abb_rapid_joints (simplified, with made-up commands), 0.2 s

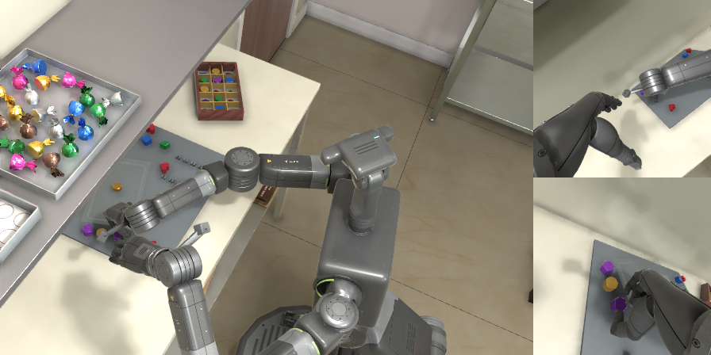R joints 95 -11 -85 44 48 -92 90, 650 48 29, 0 0 -100, 80 -60 0, 19, tips 17 23 107, 17 70 108, 6 44 74, -10 40 66, -21 39 59. L joints 99 58 -49 105 87 -88 30, 495 240 267, 6 -18 -98, -94 33 -11, 96, tips 15 12 123, 21 -106 124, 4 -106 125, -13 -107 122, -28 -104 102. Torso joints 207. Base. Camera 217 907 1495, 5 -63 -77, -96 -24 13
T_ROB_R: MoveAbsJ [94.9,-11.2,-85.3,43.8,47.7,-92.1,90.3], v10, fine, tool0;
T_ROB_R: g_MoveTo 18.5;
T_ROB_R: Set_thumb [16.9,23.3,106.7];
T_ROB_R: Set_index [17.0,70.1,107.9];
T_ROB_R: Set_middle [6.5,43.6,74.2];
T_ROB_R: Set_ring [-9.5,40.0,66.1];
T_ROB_R: Set_little [-21.0,39.3,59.3];
T_ROB_L: MoveAbsJ [98.8,57.6,-49.4,105.2,87.5,-88.2,30.1], v10, fine, tool0;
T_ROB_L: g_MoveTo 96.0;
T_ROB_L: Set_thumb [15.1,12.0,123.1];
T_ROB_L: Set_index [21.1,-105.7,124.2];
T_ROB_L: Set_middle [4.0,-106.2,125.3];
T_ROB_L: Set_ring [-12.5,-106.9,121.5];
T_ROB_L: Set_little [-28.1,-104.4,102.2];
Set_torso [207.2];
Set_base [0.0,0.0,0.0];

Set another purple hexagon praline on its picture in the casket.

T_ROB_R: MoveAbsJ [94.2,-11.5,-85.5,43.1,47.3,-91.6,90.6], v40, fine, tool0;
T_ROB_R: Set_thumb [16.9,23.8,106.6];
T_ROB_R: Set_index [16.7,70.1,107.8];
T_ROB_R: Set_middle [6.5,43.6,73.7];
T_ROB_R: Set_ring [-9.6,40.0,66.3];
T_ROB_R: Set_little [-21.6,39.3,59.7];
Set_base [0.2,0.0,0.0];
